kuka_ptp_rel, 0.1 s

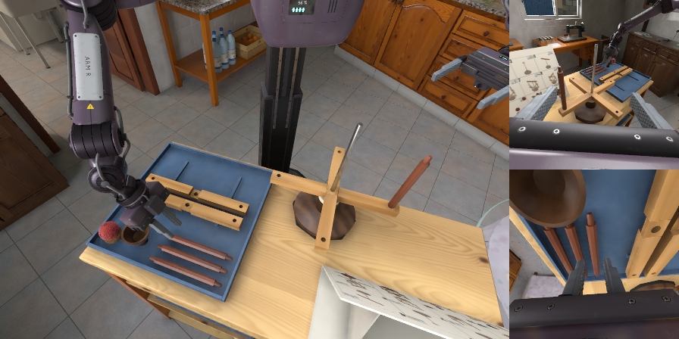R joints 82 68 -120 75 -33 29 44, 501 -404 84, 22 44 -87, -89 46 1, 27. L joints 74 111 -94 119 -18 59 -125, 376 291 361, 30 -92 -26, -95 -31 0, 110. Torso joints 884. Base. Camera 830 -241 690, -63 9 -77, 13 99 1

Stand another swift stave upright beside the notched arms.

R: PTP_REL {A1 -1.23, A2 -1.23, A3 0.23, A4 -1.00, A5 1.05, A6 -0.02, A7 0.61}
R: GRIP(23.6)
L: PTP_REL {A1 0.00, A2 -0.08, A3 -0.01, A4 -0.06, A5 0.01, A6 -0.01, A7 0.02}
